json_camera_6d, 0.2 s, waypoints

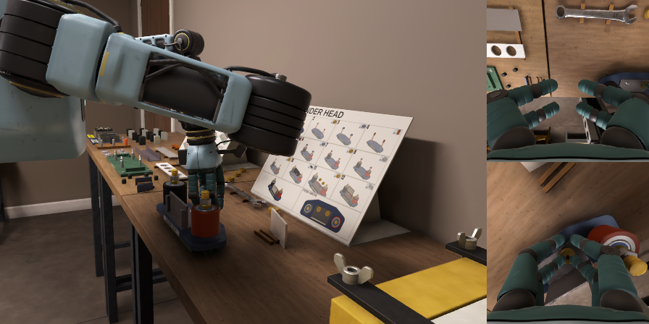R -71 91 801, 10 98 19, -18 21 -96, 7, tips 19 -11 131, 19 11 131, -19 11 131, -19 -12 131. L -152 -104 1061, -2 98 21, 48 19 -86, 24, tips 19 20 109, 19 -20 109, -19 -19 109, -19 20 109. Base. Camera 334, 3 -98 -21
{"right": {"position": [-0.071, 0.091, 0.801], "rotation": [0.979, -0.065, -0.194, -0.177, 0.206, -0.962], "gripper": 0.007, "thumb": [0.019, -0.011, 0.131], "index": [0.019, 0.011, 0.131], "middle": [-0.019, 0.011, 0.131], "ring": [-0.019, -0.012, 0.131]}, "left": {"position": [-0.152, -0.104, 1.061], "rotation": [0.877, -0.080, 0.474, 0.480, 0.192, -0.856], "gripper": 0.024, "thumb": [0.019, 0.020, 0.109], "index": [0.019, -0.020, 0.109], "middle": [-0.019, -0.019, 0.109], "ring": [-0.019, 0.020, 0.109]}, "base": [0.000, 0.000, 0.000]}

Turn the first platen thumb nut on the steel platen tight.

{"right": {"position": [-0.071, 0.087, 0.806], "rotation": [0.987, -0.148, 0.059, 0.091, 0.214, -0.973], "gripper": 0.007, "thumb": [0.019, -0.012, 0.131], "index": [0.019, 0.012, 0.131], "middle": [-0.019, 0.012, 0.131], "ring": [-0.019, -0.012, 0.132]}, "left": {"position": [-0.152, -0.104, 1.061], "rotation": [0.877, -0.080, 0.474, 0.480, 0.192, -0.856], "gripper": 0.024, "thumb": [0.019, 0.020, 0.109], "index": [0.019, -0.020, 0.109], "middle": [-0.019, -0.019, 0.109], "ring": [-0.019, 0.019, 0.109]}, "base": [0.000, 0.000, 0.000]}
